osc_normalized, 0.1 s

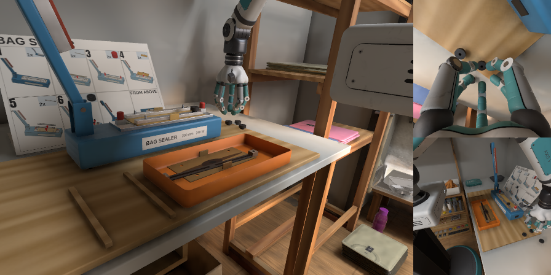R 645 -117 68, -1 0 -100, 98 -19 -1, 35, tips 0 -26 146, 24 -8 146, 15 21 146, -15 21 146, -24 -8 146. Base. Camera 33 494 264, 72 -61 -33, -63 -78 6

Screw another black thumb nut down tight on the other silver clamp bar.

[-0.003, 0.003, -0.031, 0.000, 0.000, 0.000, 0.56, 0.000, 0.000, 0.000, 0.000, 0.000, 0.000, 0.000, 0.000, 0.000, 0.000, 0.000, 0.000, 0.000, 0.000, 0.000, 0.000, 0.000, 0.000]
